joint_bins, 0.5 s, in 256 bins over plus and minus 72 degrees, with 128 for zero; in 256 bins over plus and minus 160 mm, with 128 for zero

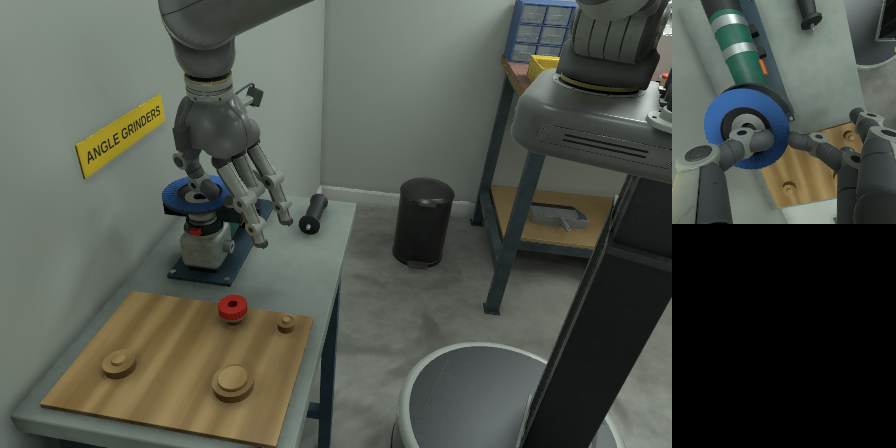R joints -81 62 -53 77 -117 -76 49, 503 478 148, 9 -12 -99, -100 3 -9, 16, tips 0 -25 159, 30 94 176, 0 14 161, -30 95 176. Torso joints 877. Camera 53 947 512, 40 -74 -53, -87 -50 4

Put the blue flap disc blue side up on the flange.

128 130 129 127 128 129 128 2 128 128 128 128 128 128 128 128 128 128 128 128 128
